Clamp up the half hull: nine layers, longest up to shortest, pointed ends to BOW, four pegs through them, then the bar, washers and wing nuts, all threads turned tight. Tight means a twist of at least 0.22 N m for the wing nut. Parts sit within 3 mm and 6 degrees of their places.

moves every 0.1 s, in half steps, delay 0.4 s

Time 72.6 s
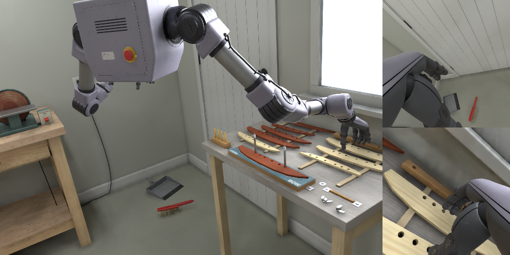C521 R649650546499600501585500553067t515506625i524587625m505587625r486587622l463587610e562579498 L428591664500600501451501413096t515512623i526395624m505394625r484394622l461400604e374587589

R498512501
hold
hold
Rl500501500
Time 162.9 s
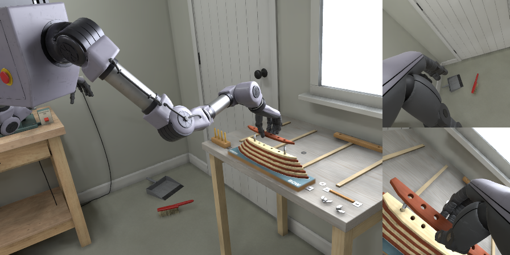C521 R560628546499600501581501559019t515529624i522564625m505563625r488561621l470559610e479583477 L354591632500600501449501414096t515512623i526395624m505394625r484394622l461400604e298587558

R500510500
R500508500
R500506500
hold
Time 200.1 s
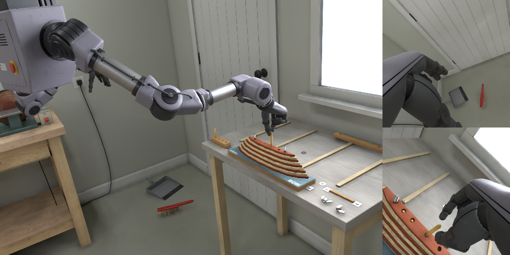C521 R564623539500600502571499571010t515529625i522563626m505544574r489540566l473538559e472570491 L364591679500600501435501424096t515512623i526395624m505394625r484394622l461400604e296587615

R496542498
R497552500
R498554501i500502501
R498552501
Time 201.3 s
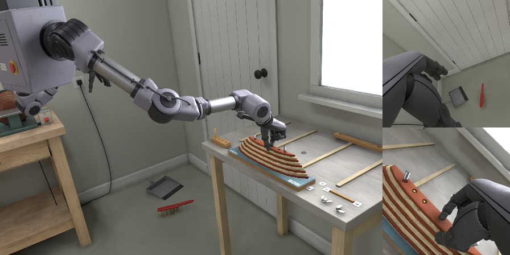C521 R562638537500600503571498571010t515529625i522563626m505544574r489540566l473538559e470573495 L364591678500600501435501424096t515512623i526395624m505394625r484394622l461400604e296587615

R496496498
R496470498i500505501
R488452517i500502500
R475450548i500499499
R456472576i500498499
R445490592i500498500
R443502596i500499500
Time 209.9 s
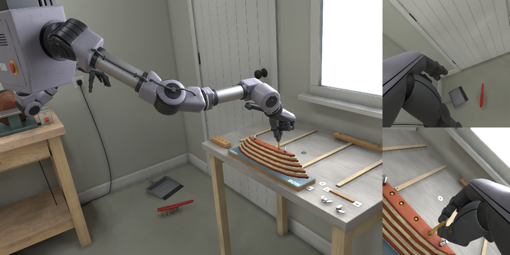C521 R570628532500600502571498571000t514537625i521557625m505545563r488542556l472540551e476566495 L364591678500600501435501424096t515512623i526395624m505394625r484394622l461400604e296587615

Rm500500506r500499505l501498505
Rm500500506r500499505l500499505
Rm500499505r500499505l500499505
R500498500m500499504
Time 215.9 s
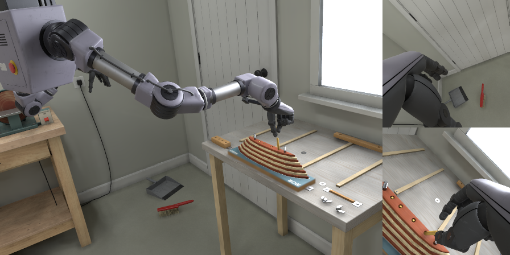C521 R568621530502600502571497571009t515529624i522563625m505543574r489540566l473537559e474566487 L364591678500600501435501424096t515512623i526395624m505394625r484394622l461400604e296587615

R499508493512500496500
R497514487519500492500
R496518485523500490500
R497516487521500491500
R499510493515500493500
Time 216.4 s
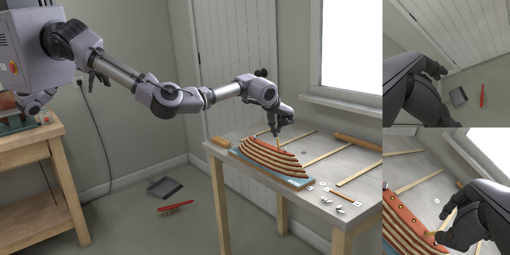C521 R568622530503600505570494571009t515529624i522564625m505543574r489540566l473537559e474566485 L364591678500600501435501424096t515512623i526395624m505394625r484394622l461400604e296587615

R502506496
hold
hold
hold
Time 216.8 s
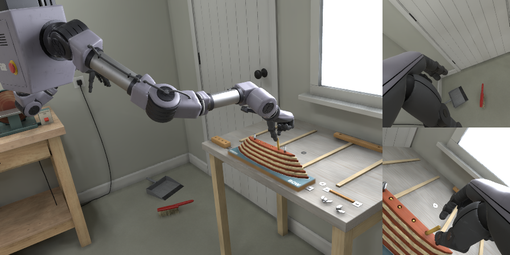C521 R568625528509598519570480569010t515528625i522564625m505543574r489540566l473537559e472566478 L364591678500600501435501424096t515512623i526395624m505394625r484394622l461400604e296587615

R496502501501500494500
R494506502501500492500
R496516501
R501520504
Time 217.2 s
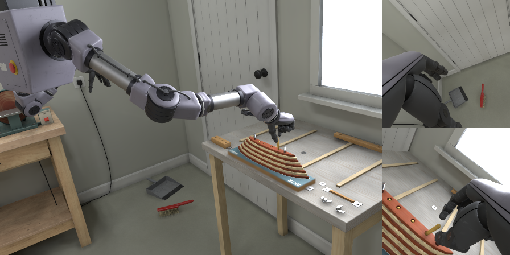C521 R568625528510597521569478569010t515528625i522564625m505543574r489540566l473537559e472565478 L364591678500600501435501424096t515512623i526395624m505394625r484394622l461400604e296587615

hold
R500506503
hold
hold
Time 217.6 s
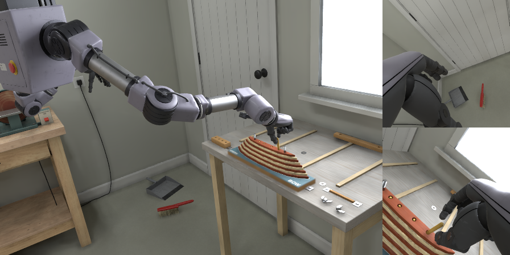C521 R568628528513597522569475568010t515528625i522564625m505543574r489540566l473537559e470567478 L364591678500600501435501424096t515512623i526395624m505394625r484394622l461400604e296587615

Rt500502500i500499500
Rt500506500i499496500
hold
Rt500505500i499495500
Rt500505500i499495500
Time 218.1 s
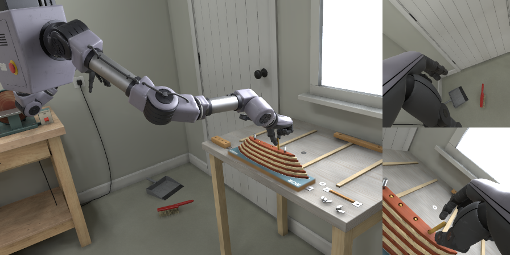C521 R568628528513597522569475568010t515529625i522564625m505543574r489540566l473537559e470567479 L364591678500600501435501424096t515512623i526395624m505394625r484394622l461400604e296587615

Rt500505500i499495500
Rt500505500i499495500
hold
Rt501504498i500495498
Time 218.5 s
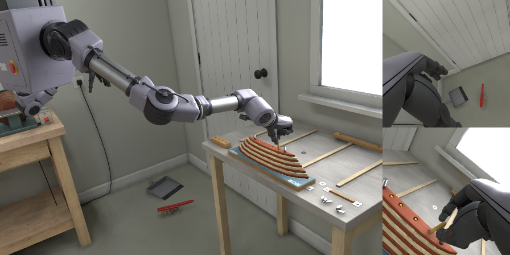C521 R568628528513597522569475568001t515535625i521559626m505543574r489540566l473537559e470567479 L364591678500600501435501424096t515512623i526395624m505394625r484394622l461400604e296587615

Rt501509496i499492496m500500498r500500498l500500498
Rt501512495i499489495m500500497r500500497
R502498503494500502500m500500497l500500497
R505498506489500506500t502510497m500500497r500500497
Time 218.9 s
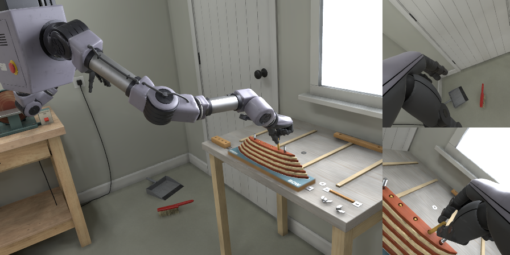C521 R568628528513597522569475568000t515538625i521556626m505543574r489540566l473537559e470567479 L364591678500600501435501424096t515512623i526395624m505394625r484394622l461400604e296587615

R509498511483500511500t503510497m500500497r500500497l500500498
R510498515478500515500m500500497l500500498
R509496518476500514500m500500497r500500497l500500498
R508498514479500512500
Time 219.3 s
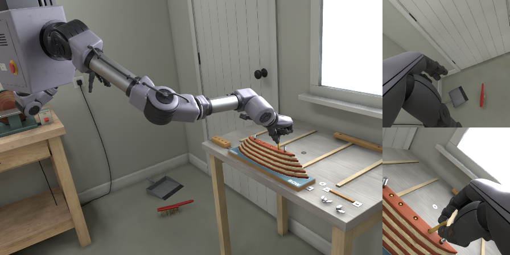C521 R568628529512598518569479569000t514539624i521555625m505543570r489540563l473537557e471568481 L364591678500600501435501424096t515512623i526395624m505394625r484394622l461400604e296587615

R505504506486500508500m500500497r500501497l500501498
R502508503t503507498i500493497m500500497l500501498
R498508501t503504499i500496499m500501498r500501499
Rm500501500l500501499
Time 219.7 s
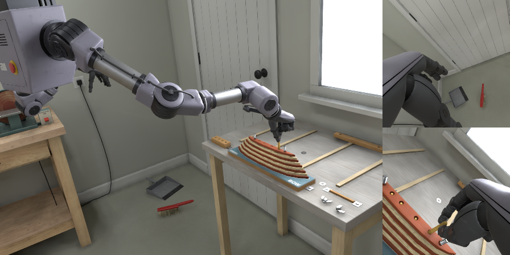C521 R569628531502600503570496571000t514539624i521555625m505543567r489540559l473537554e475567493 L364591678500600501435501424096t515512623i526395624m505394625r484394622l461400604e296587615

R498504501498500501500t502505498i499494498m500501501r500501501l500501500
Rt501506498i499492497
Rt501508498i499491497r500501500l500501500
Rt502506498i500494497m500500499
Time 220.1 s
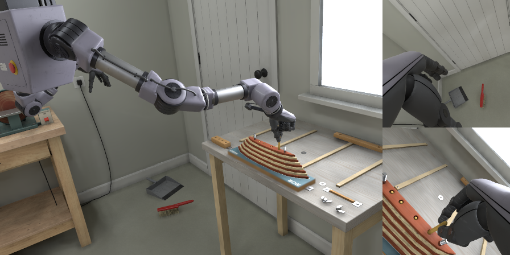C521 R570629532501600500570499571000t515539624i521556626m505544564r488541557l473539552e476566496 L364591678500600501435501424096t515512623i526395624m505394625r484394622l461400604e296587615

Rt501502499i500498499
Rt501500500i500501500m500499500r500499500l500499500
Rt500499500m500500501
Ri500501500
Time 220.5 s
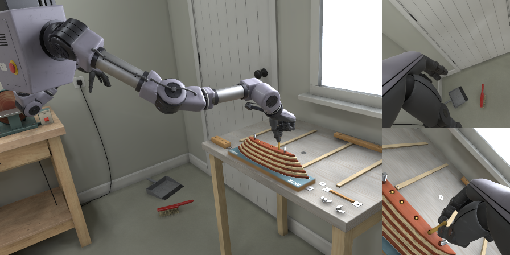C521 R570629532500600500570500571000t514538624i521555625m505545565r488542558l472540552e476566497 L364591678500600501435501424096t515512623i526395624m505394625r484394622l461400604e296587615

Rt500499500i500501500
Rt500497500i500504500
Rt501493500i501507500m500499502r500500502l500500502
Rm500499505r500499505l500499504
Ri500503500m500500506r500499506l500499505
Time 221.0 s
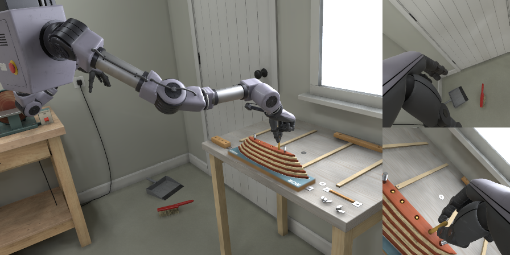C521 R570629532500600500570500571000t514537624i521557625m505544565r488542558l473539552e476566497 L364591678500600501435501424096t515512623i526395624m505394625r484394622l461400604e296587615

R500496500m500500506r500499505l500499505
R500484500m500500504r500500504
R499470498r500500502
R495468494m500500501
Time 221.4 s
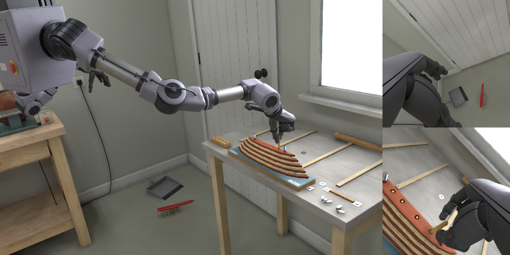C521 R570629532500600500570500571008t515530624i522564625m505543570r489541562l473538556e476566497 L364591678500600501435501424096t515512623i526395624m505394625r484394622l461400604e296587615

R490474490m500500501
R491486492
hold
hold
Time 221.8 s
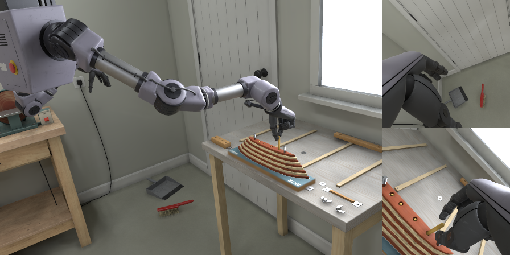C521 R569624531500600500570500571009t515530624i522563625m505543574r489540566l473538559e475566493 L364591678500600501435501424096t515512623i526395624m505394625r484394622l461400604e296587615

hold
R497506490
R496510482
R496516485
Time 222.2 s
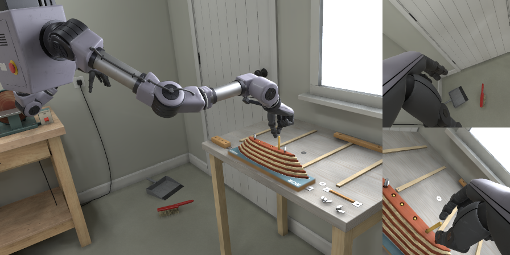C521 R568622530500600500570500571009t515530624i522563625m505543574r489540566l473538559e475566490 L364591678500600501435501424096t515512623i526395624m505394625r484394622l461400604e296587615

R496522495
R494542499
R494556499i500502501
R496558501
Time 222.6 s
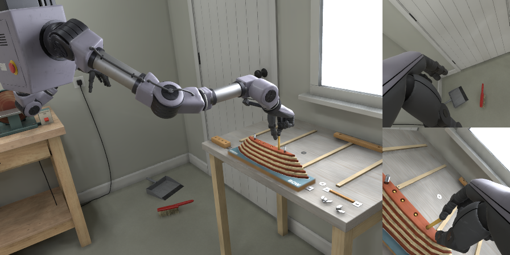C521 R568624528500600500570500571008t515530624i522563625m505543574r489540566l473538559e474566488 L364591678500600501435501424096t515512623i526395624m505394625r484394622l461400604e296587615

R494554499
R496546498i500502501
R496534498
R497520500
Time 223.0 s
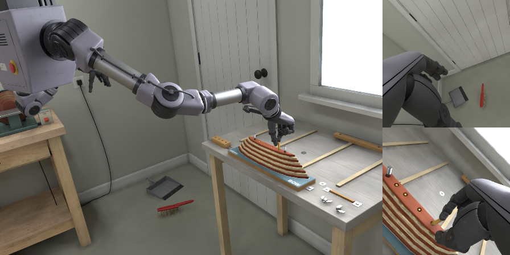C521 R568632528500600501570499571008t515530624i522563625m505543574r489540566l473538559e474568492 L364591679500600501435501424096t515512623i526395624m505394625r484394622l461400604e296587615

hold
hold
hold
hold
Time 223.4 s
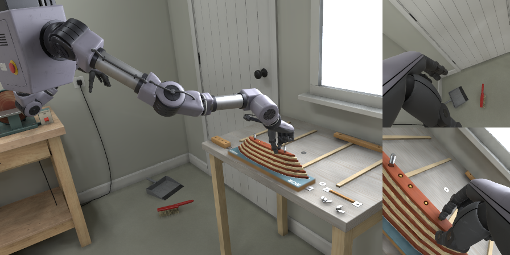C521 R567638528500600501570499571008t515530624i522563626m505543574r489540566l473538559e475568497 L364591678500600501435501424096t515512623i526395624m505394625r484394622l461400604e296587615

R496506498i500502500
R498488497
R498466497i500502500
R499450498
R498454501i500499500
R498472501
hold
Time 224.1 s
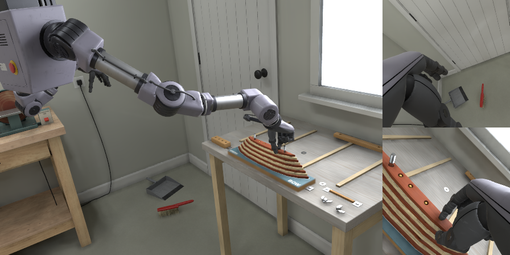C521 R567636528500600500570500571009t515530624i522565626m505543574r489540566l473538559e474568494 L364591678500600501435501424096t515512623i526395624m505394625r484394622l461400604e296587615

hold
R500500500
hold
Rt500495501i501506501m500500504r500499501
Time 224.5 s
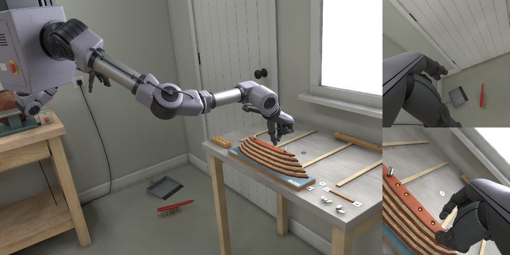C521 R567629528500600500570500571009t515530624i522564626m505543574r489540566l473538559e474568489 L364591678500600501435501424096t515512623i526395624m505394625r484394622l461400604e296587615

Rt500483503i502520503m500501520r500498514l500498506
Rt500469501i503530501m500522541r500507538l500501527
Rt500465498i503534497m500555545r497544553l496525547
Rt500474496m500554529r495561542l489555540
Ri501512497m500540510r496552518l488559518
Rm500518500r497530500l492537499
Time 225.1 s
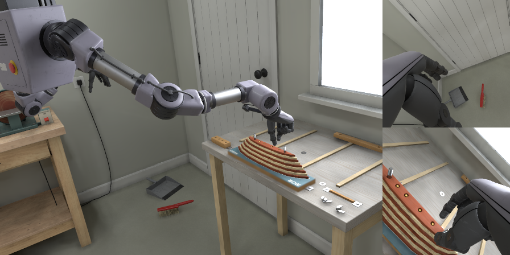C521 R567629528500600500570500571025t515520626i523577628m505543587r489538574l473536563e474567490 L364591678500600501435501424096t515512623i526395624m505394625r484394622l461400604e296587615

Rr499513498l496517494
Rt500499500m500504499l498507496
hold
hold
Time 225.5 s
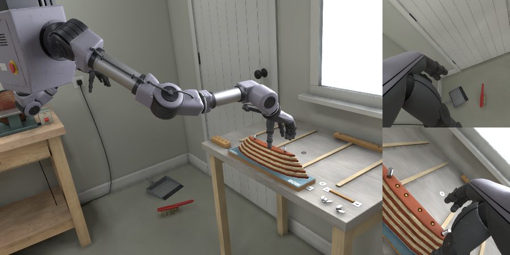C521 R567629528500600500570500571096t515489623i526605624m505601626r485597624l463591608e474567490 L364591678500600501435501424096t515512623i526395624m505394625r484394622l461400604e296587615

hold
hold
hold
hold
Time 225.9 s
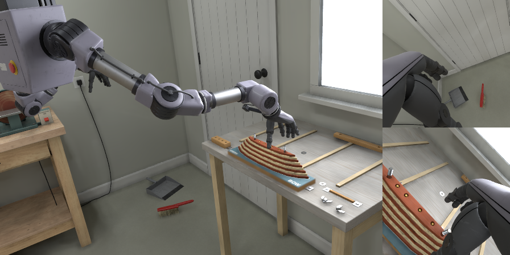C521 R567629528500600500570500571096t515488623i526605624m505607625r484606622l461599605e474567490 L364591678500600501435501424096t515512623i526395624m505394625r484394622l461400604e296587615

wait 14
R478498497504506492500t500509501i499493501m500496500r500497500l501496502
R449496494509512485500t500512501i499490501m500493500r501493500l502493503
R417498492513516482500t500514501i499488501m500490500r501490500l502491504
R408494497517518479500t500512500i499489500m500489500r501490499l502491503
R406494501519516479500t500511500i499489500m500489500r501490500l502492501
R412494501518514481500t500511500i499489500m500489500r501490500l502491500
R419494501516514482500t500511500i499489500m500489500r501489500l502491499
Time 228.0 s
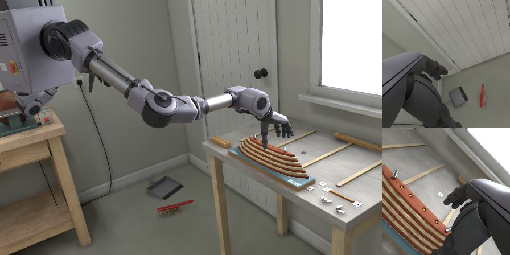C521 R559628527509600504575490566083t515499624i525595625m505600625r485599622l463591609e465570472 L364591678500600501435501424096t515512623i526395624m505394625r484394622l461400604e296587615

R427494502516512485500t500511500i499489500m500489500r501489500l502492500
R439498500514510486500t500504500i500495500m500489500r501489500l501496500
R463498501t500502500i500496500m500495500r500495500l501498500
Rt500502500i500498500m500495500r500495500
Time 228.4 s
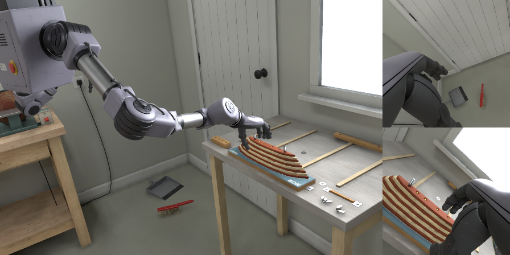C521 R541626527525596514579472555056t515513624i524581626m505586625r486586622l465579609e452567453 L364591678500600501435501424096t515512623i526395624m505394625r484394622l461400604e296587615

Rt500503500i500497500m500499500r500497500
Rt501516497i499491498m500496499r500497500
Rt500501500i500499500m500498500
Ri500502500
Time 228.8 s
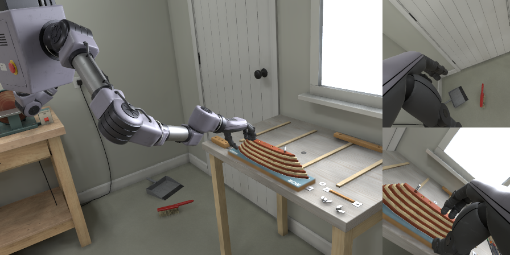C521 R533625527531593518579464549042t515518624i523574626m505576625r487577622l466574609e446566448 L364591678500600501435501424096t515512623i526395624m505394625r484394622l461400604e296587615

B501498501
B504493502
B509486504
B515478507
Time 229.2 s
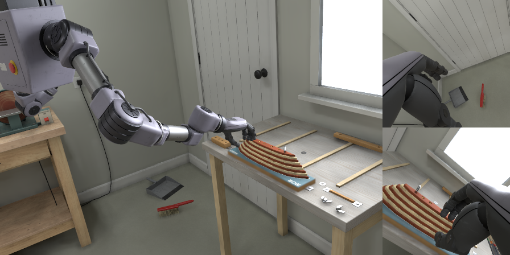C521 R533625527531593519579464549034t515523624i523571625m505573625r487574622l466574609e447566448 L364591678500600501435501424096t515512623i526395624m505394625r484394622l461400604e296587615

B521470509
B526462511
B531456513
B534452515
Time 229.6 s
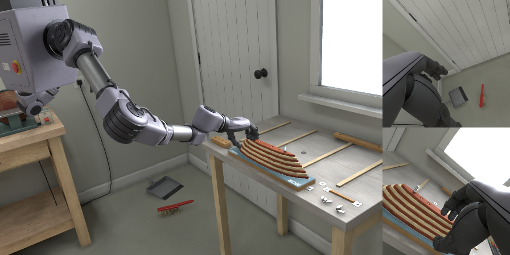C521 R538626529531593519579464550038t515521624i523573625m505573625r487574622l466574609e454566449 L368591678500600501436501423096t515512623i526395624m505394625r484394622l461400604e301587614

R500500500 B537448516
B540444517
B542441518
B542441518
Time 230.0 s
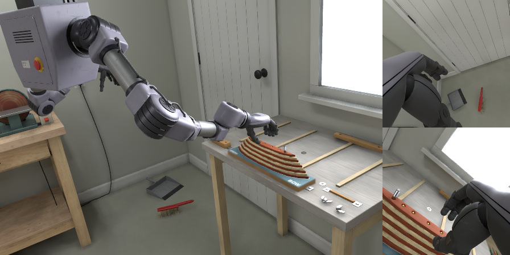C521 R560625534530593520577464553038t515521624i523573625m505573625r487574622l466574609e478566451 L384591676500600501439501421096t515512623i526395624m505394625r484394622l461400604e319587610

B541442518
B541443518
B538446517
B536449516
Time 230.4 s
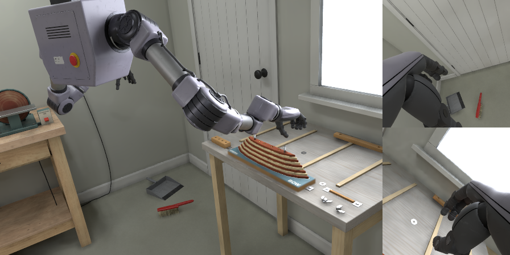C521 R589625542529593521574464557038t515521624i523573625m505573625r487574622l466574609e511566455 L406591676500600501443501418096t515512623i526395624m505394625r484394622l461400604e345587606

B533452515
B530457513
B526463511
B520471509
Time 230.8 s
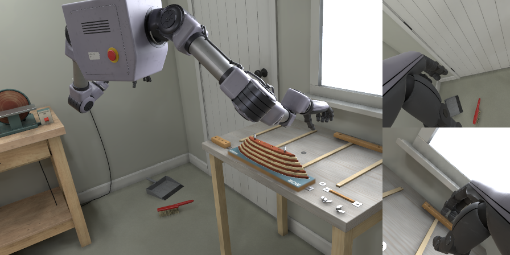C521 R616626551528593523571464560038t515521624i523573625m505573625r487574622l466574609e543566461 L427591676500600501447501415096t515512623i526395624m505394625r484394622l461400604e369587603

B515479506
B509487504
B504494502
hold
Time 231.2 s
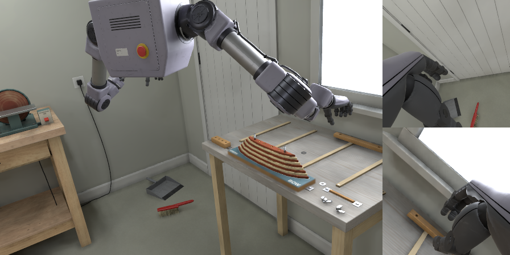C521 R636625559527593524569464563038t515521624i523573625m505573625r487574622l466574609e564566465 L442591677500600501450501413096t515512623i526395624m505394625r484394622l461400604e386587602

hold
hold
hold
R510522503
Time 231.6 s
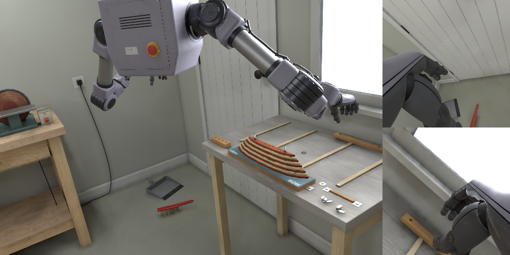C521 R639626560527593524569464563038t515521624i523573625m505573625r487574622l466574609e569566466 L444591677500600501451501413096t515512623i526395624m505394625r484394622l461400604e390587602

R521548504500502500500
R530572509500504500500
R537584511500504500500
R541584516500504500500
